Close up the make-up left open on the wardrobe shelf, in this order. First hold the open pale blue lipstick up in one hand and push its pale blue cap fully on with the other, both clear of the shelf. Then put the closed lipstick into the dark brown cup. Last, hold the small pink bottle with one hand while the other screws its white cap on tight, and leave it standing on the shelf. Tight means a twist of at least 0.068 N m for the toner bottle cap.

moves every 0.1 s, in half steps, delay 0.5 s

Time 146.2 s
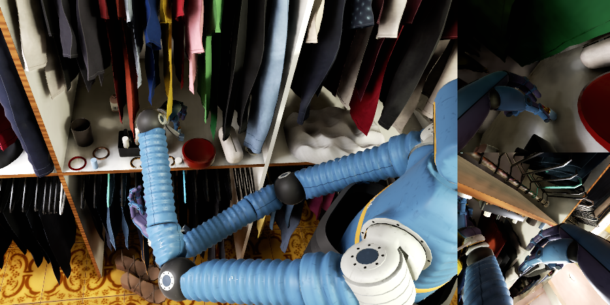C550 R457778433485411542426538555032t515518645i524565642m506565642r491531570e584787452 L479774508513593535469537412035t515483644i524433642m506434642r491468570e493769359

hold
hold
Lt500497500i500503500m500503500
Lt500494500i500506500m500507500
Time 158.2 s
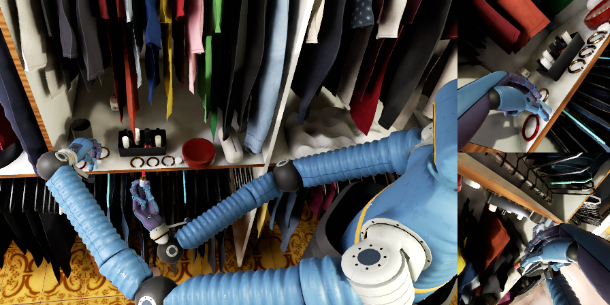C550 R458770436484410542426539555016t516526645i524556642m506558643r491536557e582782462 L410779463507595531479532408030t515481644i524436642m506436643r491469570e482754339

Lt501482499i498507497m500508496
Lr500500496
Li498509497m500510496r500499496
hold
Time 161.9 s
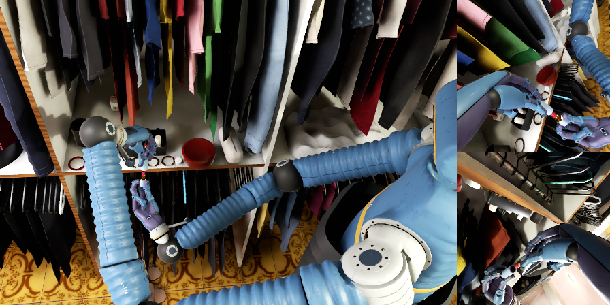C550 R458770436484410542426539555016t515527645i524556642m506558643r491536557e582782462 L458746441510599504443509418015t515473644i524442642m506443643r491465558e478744320

L503520495
L502520493
L501514496
L501508498
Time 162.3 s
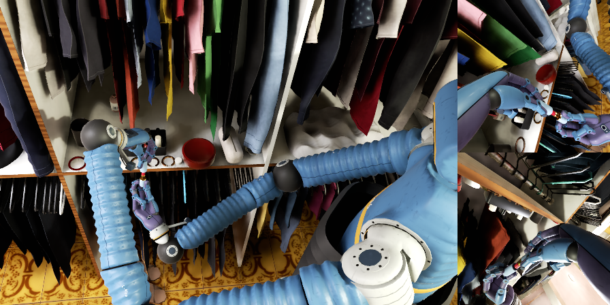C550 R458770436484410542426539555016t515527645i524556642m506558643r491536557e582782462 L457748441507600506442509419015t515473644i524442642m506443643r491465558e479745318

hold
L504500499
hold
hold
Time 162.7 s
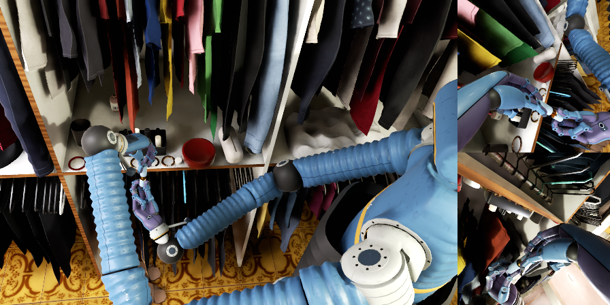C550 R458770436484410542426539555016t515527645i524556642m506558643r491536557e582782462 L457753440507600506442509419015t515473644i524442642m506443643r491465558e480746316

hold
Rt501518499i498491497m499490496r500500501 L502500499t501473497i498514494m499514493r500500501
Rt501530496i497487494m499486493 L502506499t503457492i497520491m499521489
Rt502531496i497486494m499485493 L501510498t503455491i496521490m499521488
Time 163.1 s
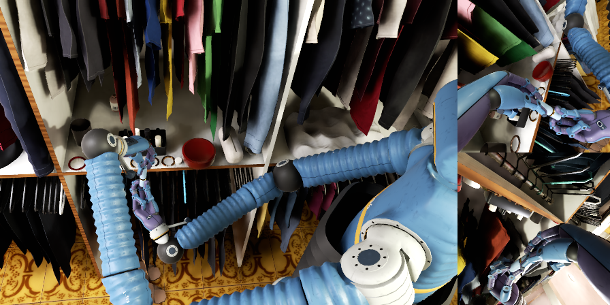C550 R458770436484410542426539555016t515527645i524556642m506558643r491536557e582782462 L457755440507600506442509419015t515473644i524442642m506443643r491465558e480747315

Rt502531496i497485494m500483493 L503512497i495522490m499523488r500500499
Ri497484494m500483492 L503512497t505464494i495520492m500521490
L503514497t505471496i496516494m503518492r500499499
Rt502534495i496483493m499481491 L503516497t505479498i496514495m505514494
Rt503538493i496481492m499479490 L503520497t503486500i496512496m501513494
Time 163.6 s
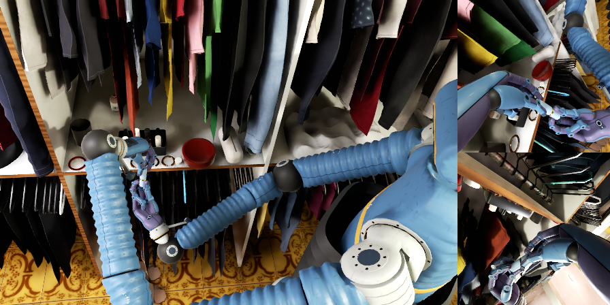C550 R458771436484411542426539555013t515529644i524556642m506558643r491536558e582782462 L457756439507600506442509419012t514470644i525443642m506443643r491465559e480747315

Rt503541492i496479491m500478489 L503522497t502491500i497510497m501511495
Rt504542491i496480491 L503524495i497509497m501509496
Rt503540492m500479489 Lt502484499i497511496m501511495
Rt503537493i495482492m498479490 L503518497t503477498i496514495m500515493
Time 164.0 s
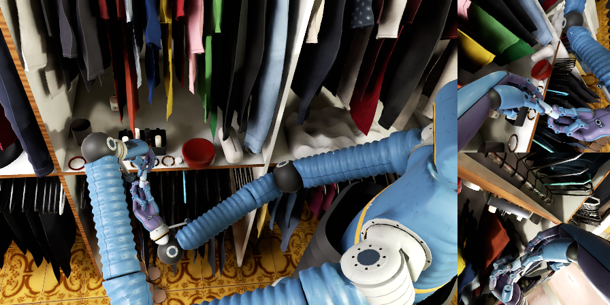C550 R458771436484411542426539555013t515529645i524556642m506558643r491536558e582783462 L457757439507600506442509419010t513468644i525442643m504443644r491464558e481748314

Rt503533495i496483493m498480491r500500499 Lt503476498
Rt503530496i496484494m498481492
Rt503528496i496485494m499482492 Lt503476497
Rt503527497 L506512498t504475497i496515495m501516493
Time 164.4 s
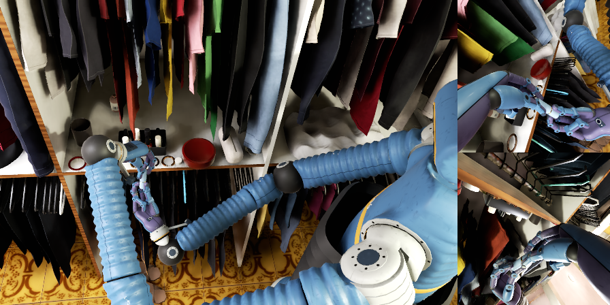C550 R458772436484411542426539555012t514531644i525556642m508560643r491536558e582783462 L456759438507600507442510419012t514470644i525442643m505442643r491464558e481749313

Ri497485494 L506504500t504474496i496516494m501517492
L505496503i496515494
Rt504533495i496483493m499480491 L506490505t503475497m501516492
Rt504541491i495480491m498478489 L506488505t503478498i496513495m501515493
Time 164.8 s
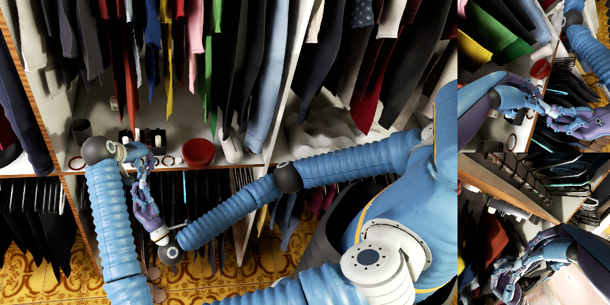C550 R458772436484411542426539555012t514531644i524557643m506560643r491536557e582783462 L456759438507600507442510419011t513469644i525442643m504442643r491464558e481749313

Rt504544490i495479490m498476488 L506484506t503482499i496512496m501513494
Rt505545490 L507484504t503483499i497511496
Rt506543490m501477488 Lm501512495
Rt505542491i497480491 L505492503t502477498i497511496
